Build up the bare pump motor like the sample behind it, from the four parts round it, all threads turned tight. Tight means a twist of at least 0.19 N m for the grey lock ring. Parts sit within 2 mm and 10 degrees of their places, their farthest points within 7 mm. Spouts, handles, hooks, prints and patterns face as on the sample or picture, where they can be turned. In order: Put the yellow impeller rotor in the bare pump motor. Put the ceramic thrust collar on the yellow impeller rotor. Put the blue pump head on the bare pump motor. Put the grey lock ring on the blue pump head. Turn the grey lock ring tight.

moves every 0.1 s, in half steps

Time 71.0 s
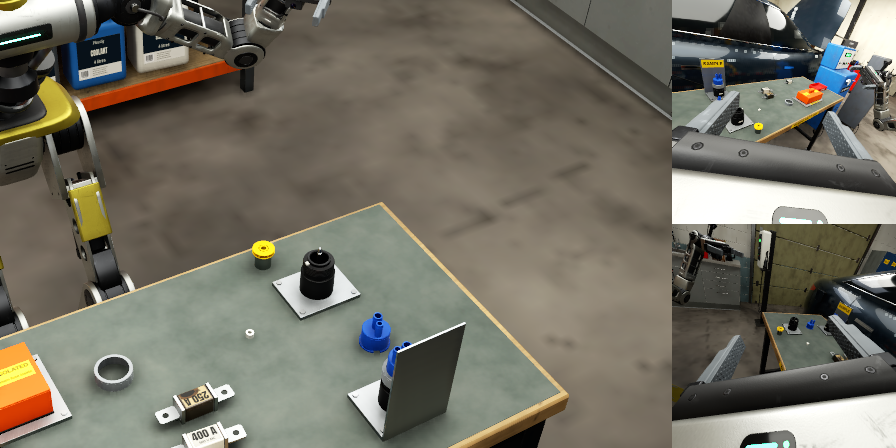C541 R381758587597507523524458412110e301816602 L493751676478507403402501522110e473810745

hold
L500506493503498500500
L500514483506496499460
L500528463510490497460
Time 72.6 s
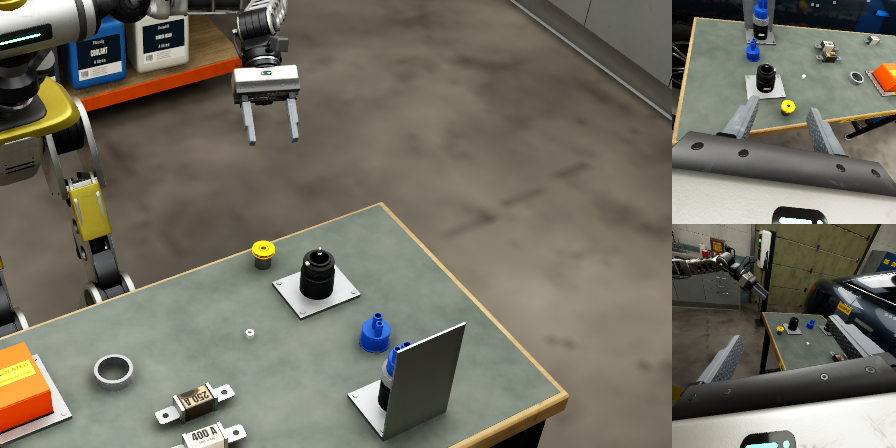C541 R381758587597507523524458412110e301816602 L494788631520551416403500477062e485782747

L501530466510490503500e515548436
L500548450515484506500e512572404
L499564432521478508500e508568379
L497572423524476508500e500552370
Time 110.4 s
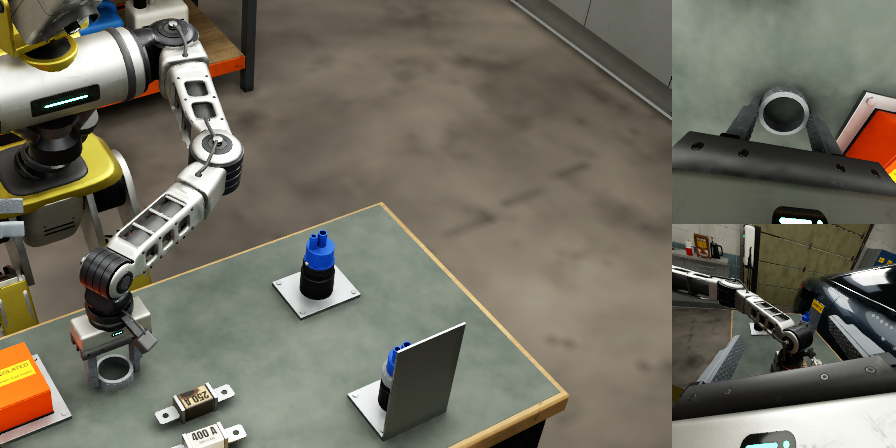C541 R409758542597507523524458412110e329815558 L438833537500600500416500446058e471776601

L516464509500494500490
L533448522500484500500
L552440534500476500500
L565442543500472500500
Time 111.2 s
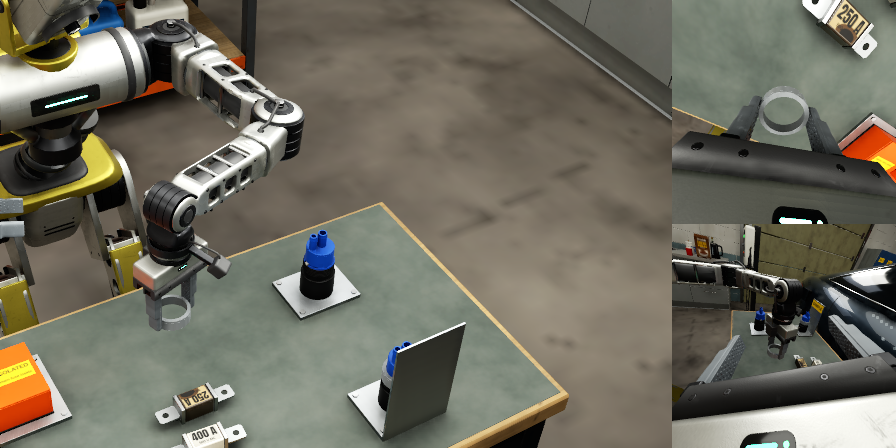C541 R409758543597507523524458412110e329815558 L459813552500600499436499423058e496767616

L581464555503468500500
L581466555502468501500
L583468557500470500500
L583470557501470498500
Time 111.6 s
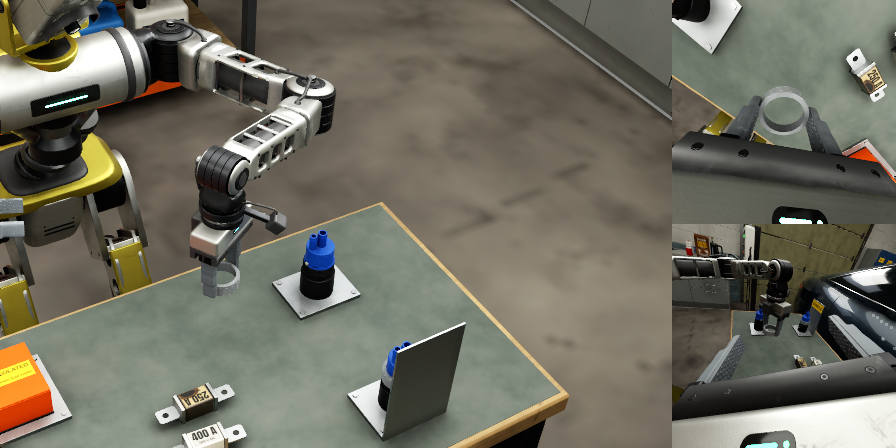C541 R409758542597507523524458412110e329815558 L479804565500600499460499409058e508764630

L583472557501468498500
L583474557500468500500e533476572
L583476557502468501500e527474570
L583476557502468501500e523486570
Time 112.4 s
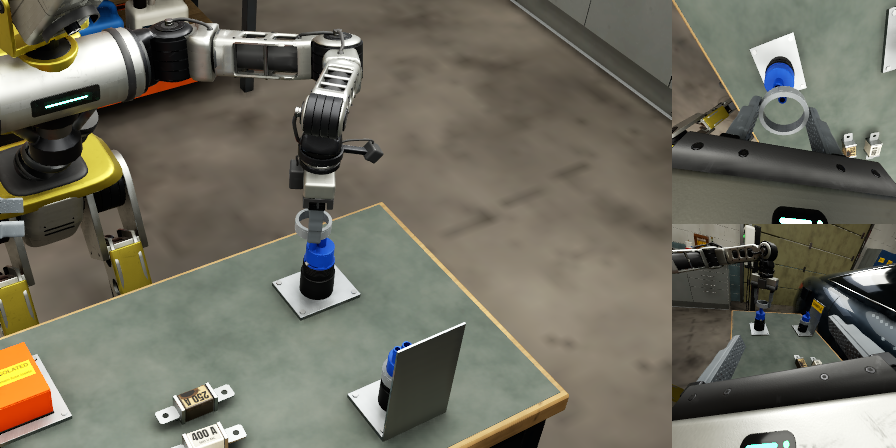C541 R409758543597507523524458412110e329815557 L513795589500600499504499400058e519760658

L519504514501492498500
hold
hold
hold
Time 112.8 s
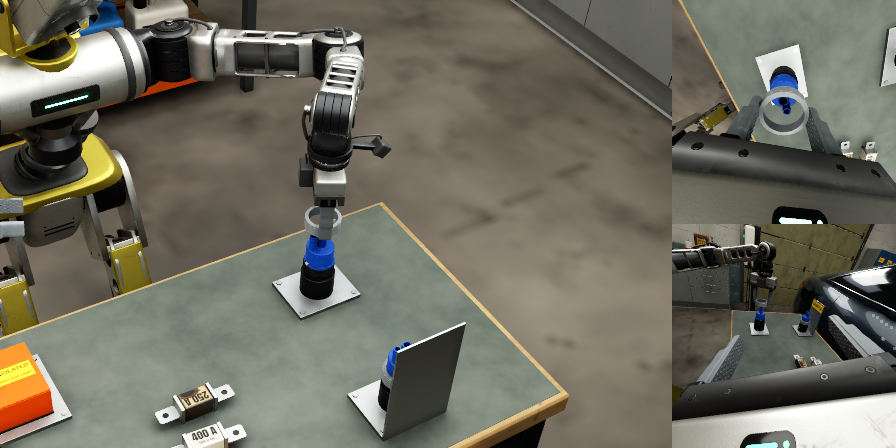C541 R409758542597507523524458412110e329815557 L516796591501600500507500400058e519760660

hold
L500512500499500502500
L500526500
L502542501
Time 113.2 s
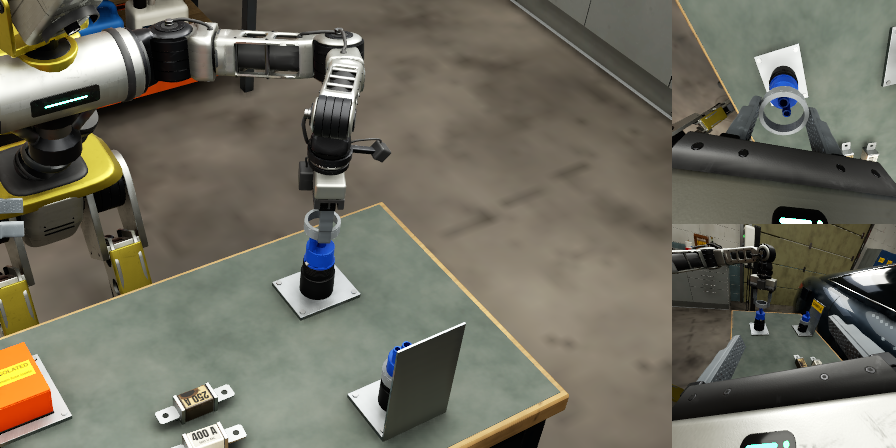C541 R409758542597507523524458412110e329815557 L516798591500600499507499400058e519762661

L502550501
L500548500
L500542500
L500534500
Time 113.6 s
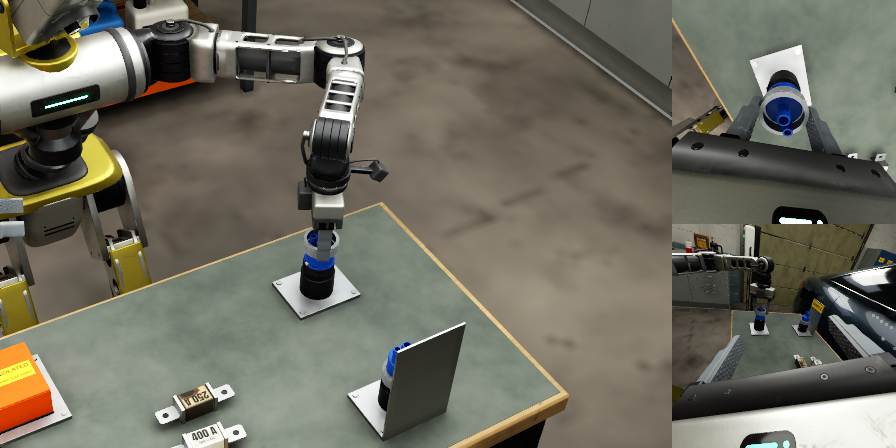C541 R409758542597507523524458412110e329815557 L516809591500600500507500400058e520766662

L500526500
L500520500
L500520500
L500518500
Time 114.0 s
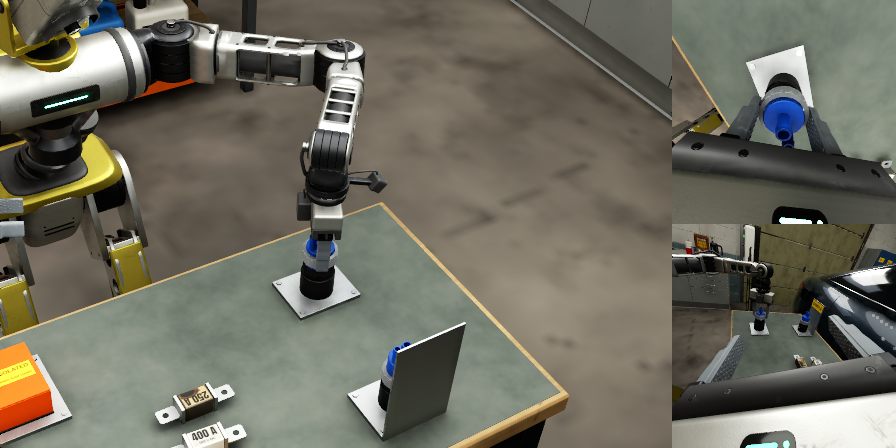C541 R409758542597507523524458412110e329815557 L516813591500600499507499400058e520768663

L498516499500504500500
L498508499500528500500
L500504500500556500500
L500504500500580500500
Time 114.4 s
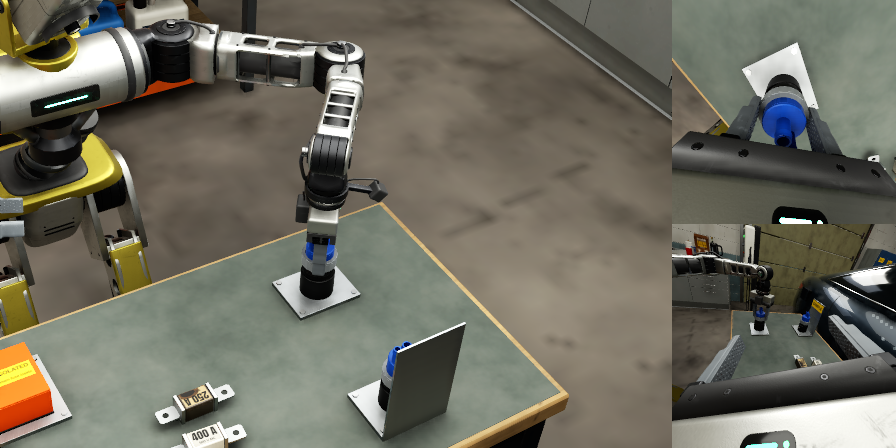C541 R409758543597507523524458412110e329815558 L516816591500600500487500401058e520768663

L500504500502594501500e500496497
L500506500502600501500
L500506500500602500500
L500506503500602500500
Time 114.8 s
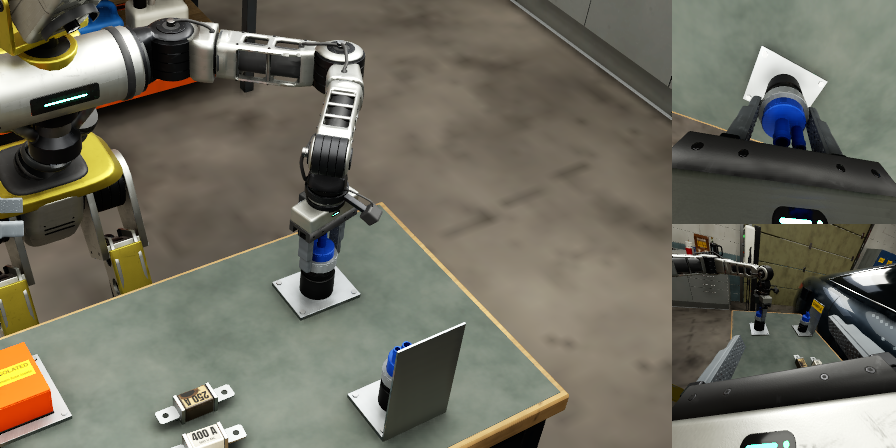C541 R409758543597507523524458412110e329815558 L516816591500600500424500435058e520768662

L500506503500602500500
L500506503500602500500
L502506501502604501500
L502506501502604501500
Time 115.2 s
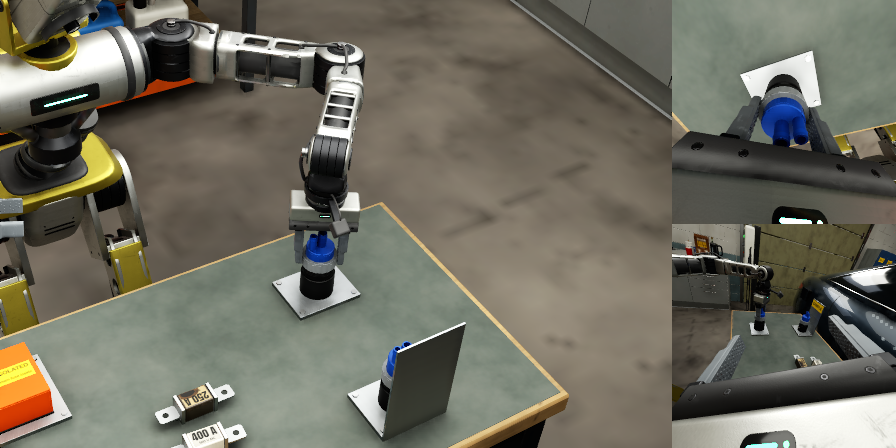C541 R409758543597507523524458412110e329815558 L515816591500600500400500506058e520769662

L503504502500602500500e499496502
L503504502500602500500
L503504502500602500500
L503504502500602500500
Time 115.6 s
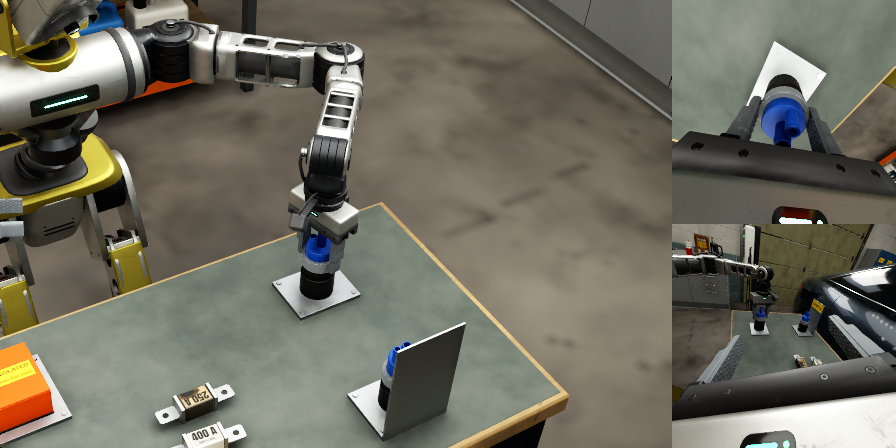C541 R409758543597507523524458412110e329815558 L515816591500600500432500574058e520769662

L504506501501602498500
L504506501501602498500
L504506501500602500500
L504506501500602500500e500498503
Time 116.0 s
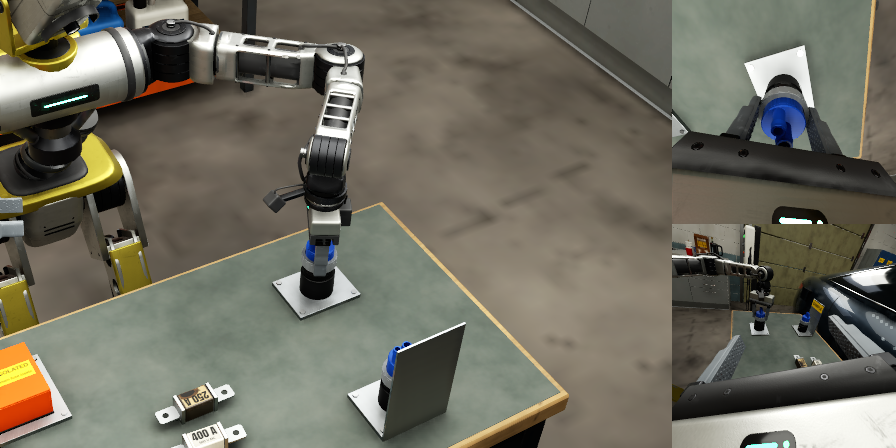C541 R409758543597507523524458412110e329815558 L515816591500600500502500600058e520769662

L506506499500602500500
L506506499500602500500
L506506499500602500500
L504506498498602499500
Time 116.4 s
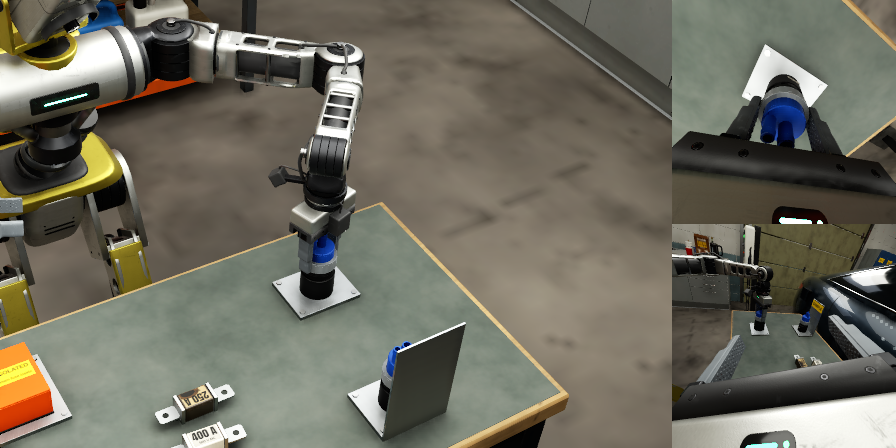C541 R409758543597507523524458412110e329815558 L515816591500600500571500570058e520769662

L504504498498598499500
L504504498500580500500
L504504498500556500500
L504504498500530500500
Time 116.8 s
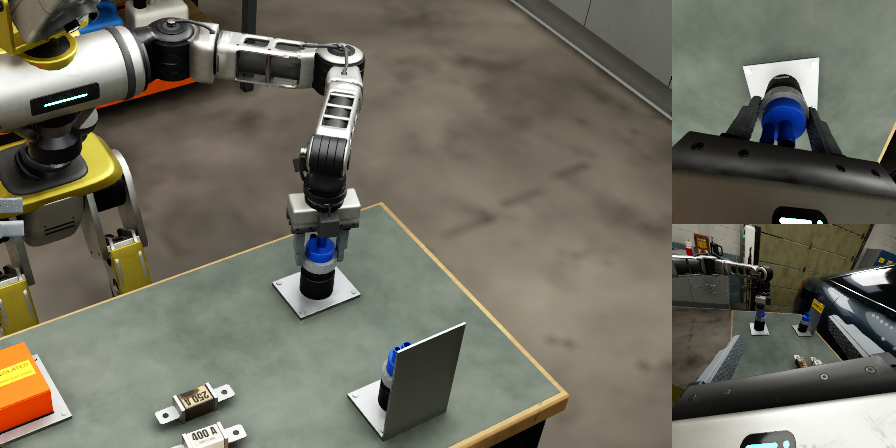C541 R409758543597507523524458412110e329815558 L515816591500600500598500519058e520769663

hold
hold
L501500498
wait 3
L500500500
hold
hold
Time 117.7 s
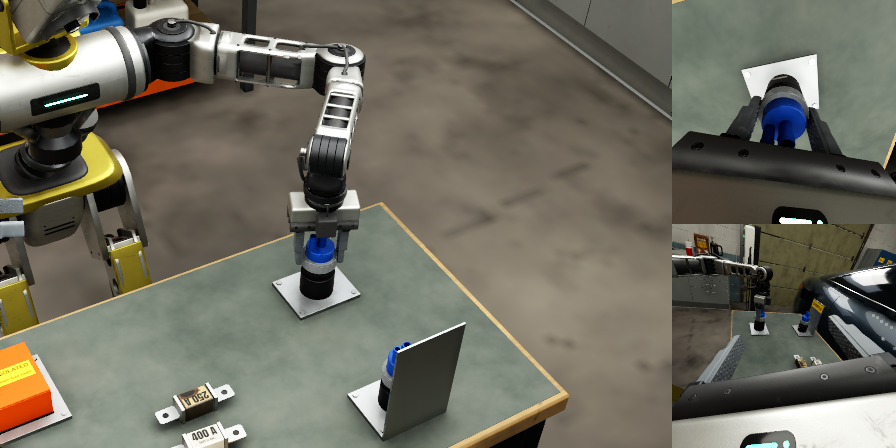C541 R409758542597507523524458412110e329815558 L515816591500600500599500515058e520769663

hold
L500500500500500500511
L501502498
L501504498500494500500
L501504498500470500500
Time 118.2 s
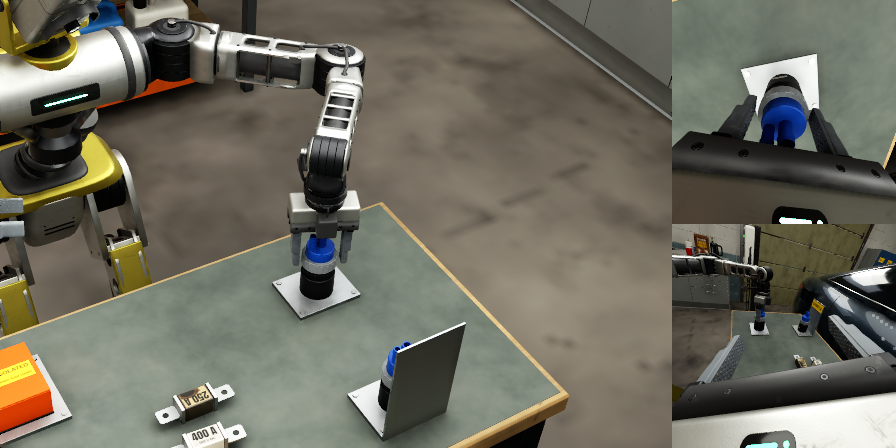C541 R409758543597507523524458412110e329815558 L515816591500600500599500515069e520770663

L500502500500442500500
L500500500500418500500
L500500500500402500500
L500500500500394500500
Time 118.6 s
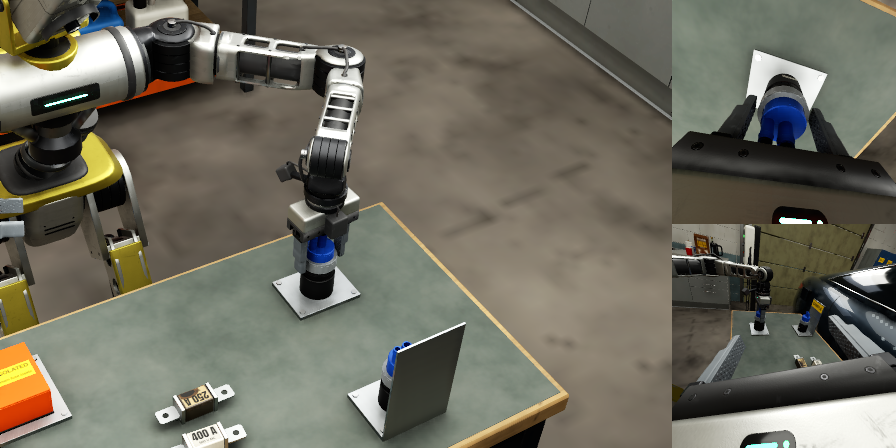C541 R409758543597507523524458412110e329815558 L515817591500600500574500567069e520770662

L500500500500394500500
L500500500500394500500
L500500500500394500500e501494498
L500500500500394500500
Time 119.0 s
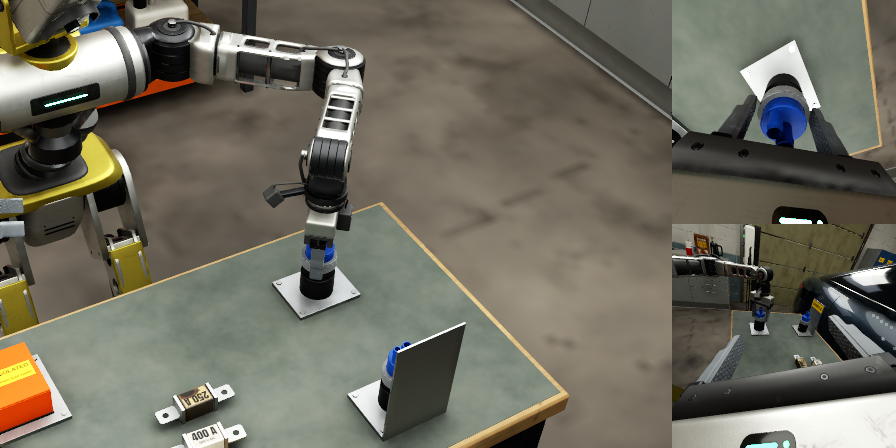C541 R409758543597507523524458412110e329815558 L515817591500600501503499600069e520770662

L500498500500394500500
L500500500500394500500
L500500500500394500500
L500500500500394500500
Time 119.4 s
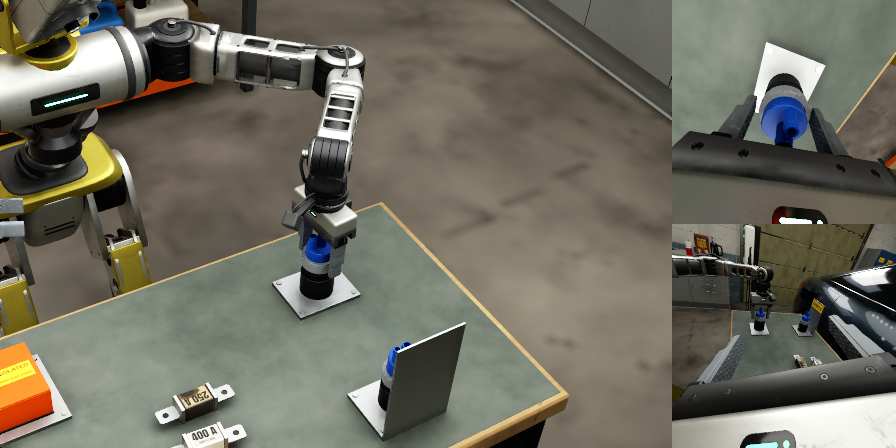C541 R409758542597507523524458412110e329815558 L516817591500600500430499572069e520770662

L500500500500394500500
L500500500500394500500
L500500500500394500500e502494501
L500500500501394498500
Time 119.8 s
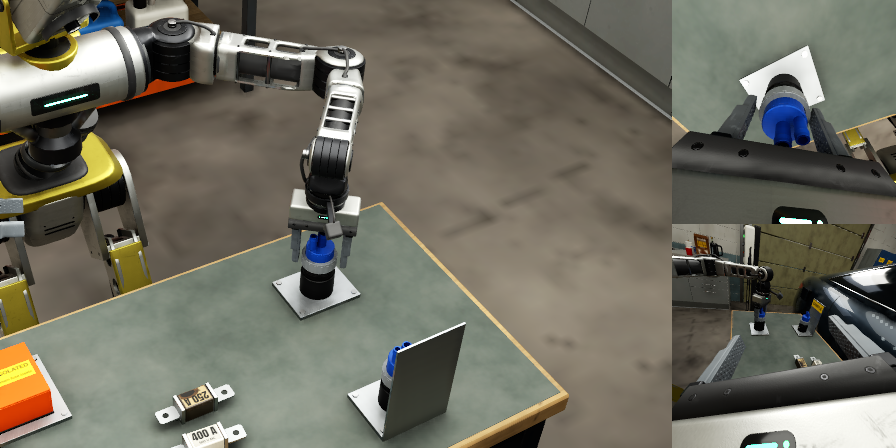C541 R409758543597507523524458412110e329815558 L516817591499600500400499499069e520770662

L500500500500394500500
L500502500500394500500
L500500500500394500500
L500500500500394500500
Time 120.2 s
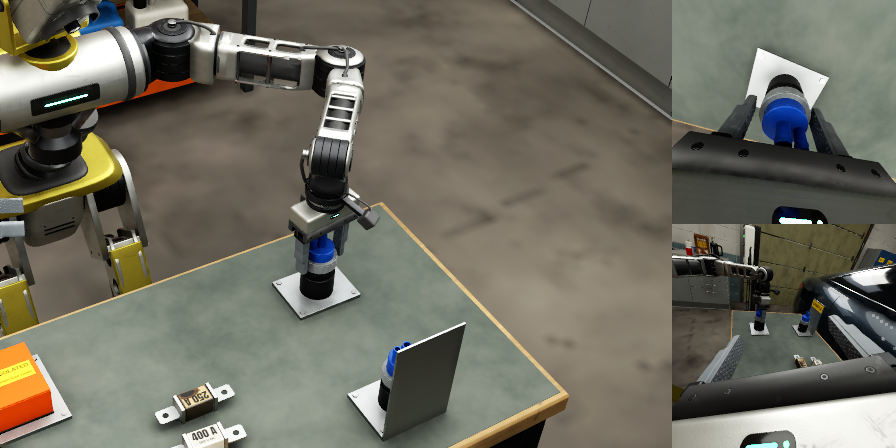C541 R409758543597507523524458412110e329815558 L516817591499600500431500428069e520770663

L500500500500394500500
L500500500500394500500e501494498
L500500500500394500500
L500500500500394500500
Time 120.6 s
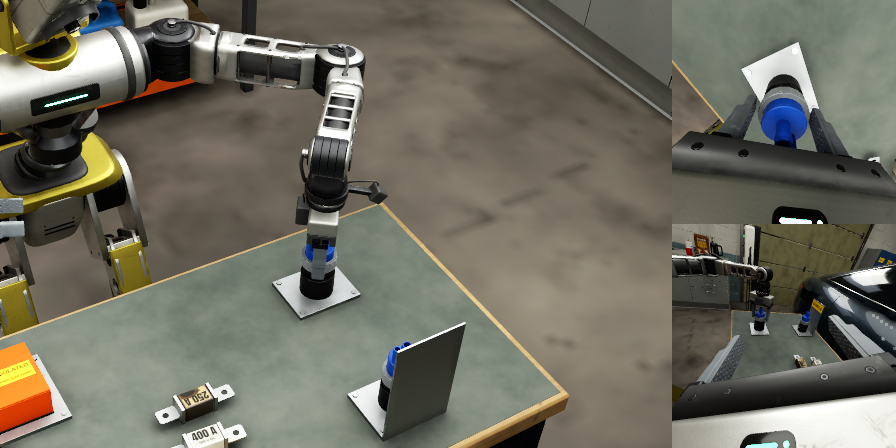C541 R409758542597507523524458412110e329815558 L516817591500600499504499400069e520770663

L500500500500394500500
L500500500500394500500
L500500500500398500500
L500500500500418500500
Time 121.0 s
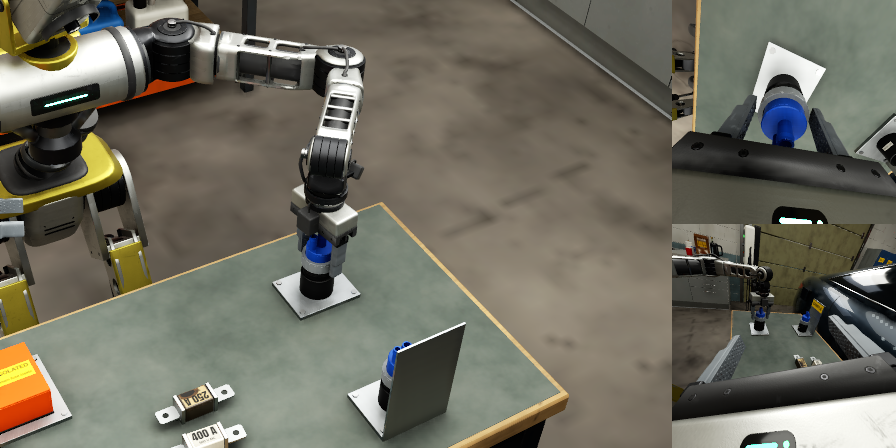C541 R409758542597507523524458412110e329815558 L516817591500600499574499432069e520770663

L500500500500440500500
L500500500500462500500
L500500500500480500482
hold
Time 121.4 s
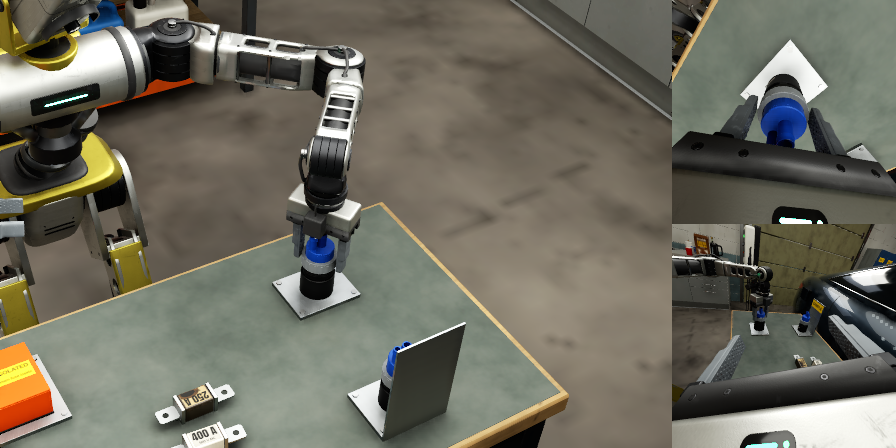C541 R409758542597507523524458412110e329815558 L516817591500600499591499458066e520771663

L503500500500504500500
L502500501500530500500
L500500500500558500500e501492498
L500500500500582500490
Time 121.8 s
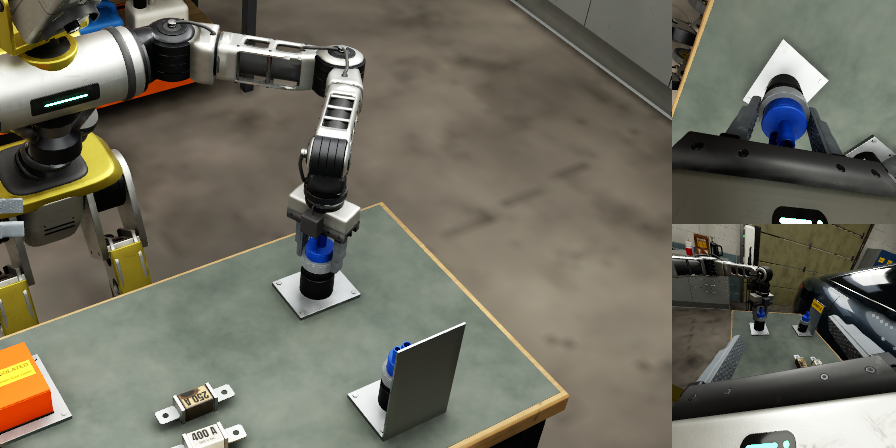C541 R409758542597507523524458412110e329815558 L515817591500600499584499446058e520770663

L500500500500600500500
L500500500500606500500
L500500500500608500500
L500500500500608500500
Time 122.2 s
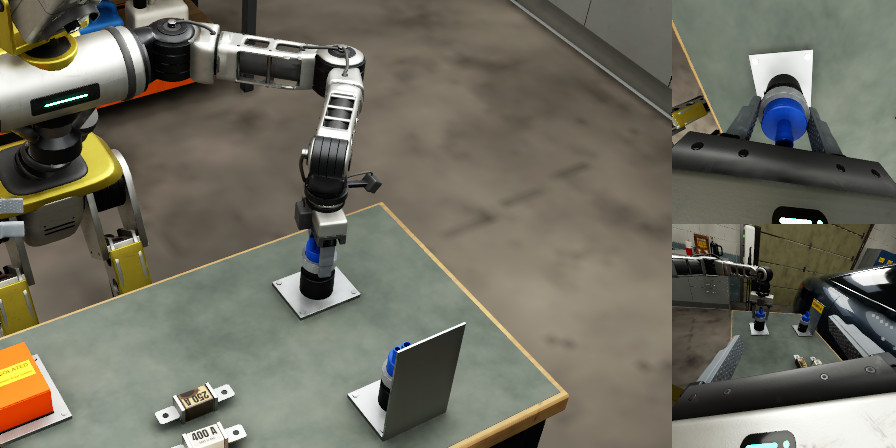C541 R409758542597507523524458412110e329815558 L515817591500600499516499401058e520770663

L500500500500608500500
L502500501500608500500
L502500501500606500500e502492501
L502500501500606500500
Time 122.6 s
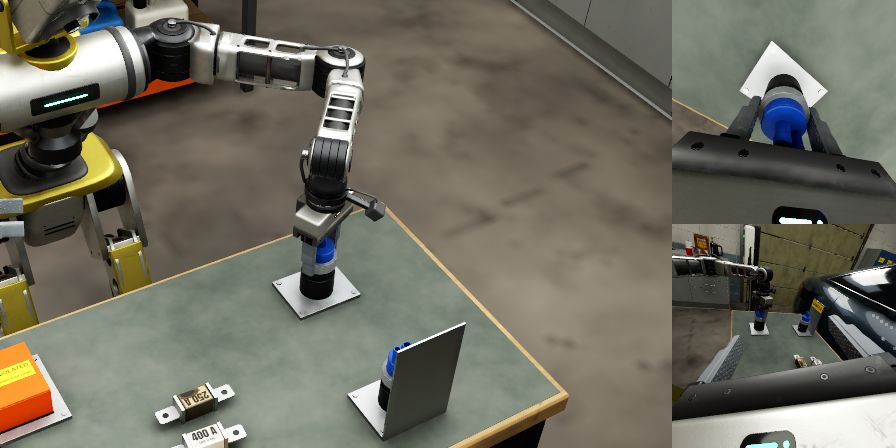C541 R409758542597507523524458412110e329815558 L515817591499600500439499421058e520770663

L502500501500608500500
L502500501500608500500
L502500501500608500500
L502500501500608500500
